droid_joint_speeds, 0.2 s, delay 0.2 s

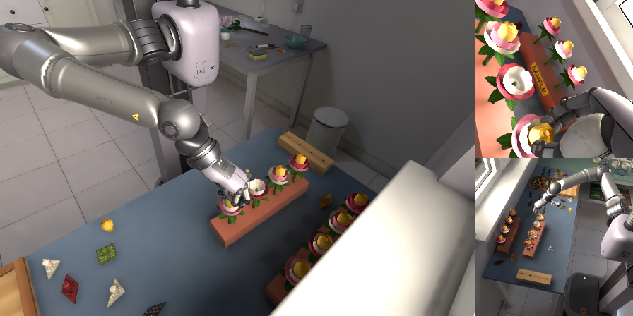R joints 129 69 45 110 -88 -41 12, 511 -220 142, 0 0 -100, 90 44 0, 18, tips 13 24 104, 20 54 106, 5 54 105, -8 34 52. Torso joints 703. Base. Camera 723 -423 549, -51 50 -70, 66 75 6

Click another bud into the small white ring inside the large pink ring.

[0.01, 0.00, 0.00, 0.00, 0.01, -0.01, 0.00, 0.97, 0.000, 0.000, 0.000, 0.000, 0.000, 0.000, 0.000, 0.000, 0.000, 0.000, 0.000, 0.000, 0.000, 0.000, 0.000, 0.00]
